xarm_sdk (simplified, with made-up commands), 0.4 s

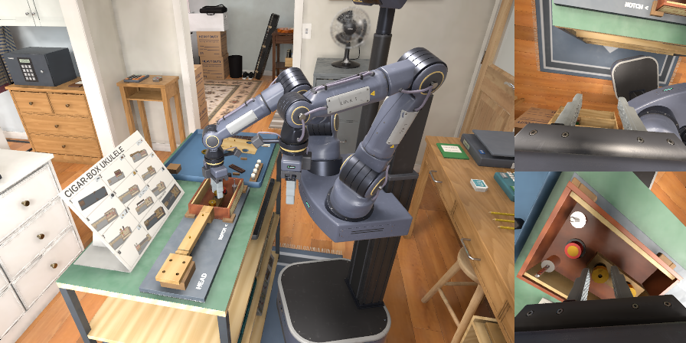R 495 -5 913, 0 0 -100, -39 92 0, 34. L 301 330 1116, 0 0 -100, -30 -96 0, 58. Base. Camera 480 1031 1606, -11 -85 -51, -99 14 -2
right.set_servo_cartesian([494.8, -4.8, 912.6, 179.9, 0.2, -157.3])
right.set_gripper_position(262)
left.set_servo_cartesian([300.6, 329.6, 1116.1, 179.8, -0.1, -17.2])
left.set_gripper_position(450)
base.move(0.0, 0.0, 0.0)

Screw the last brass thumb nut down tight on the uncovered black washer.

right.set_servo_cartesian([494.8, -5.3, 913.3, 180.0, 0.1, -109.1])
left.set_servo_cartesian([300.4, 329.6, 1116.0, 179.8, -0.1, -17.2])
base.move(-0.1, -0.1, 0.0)
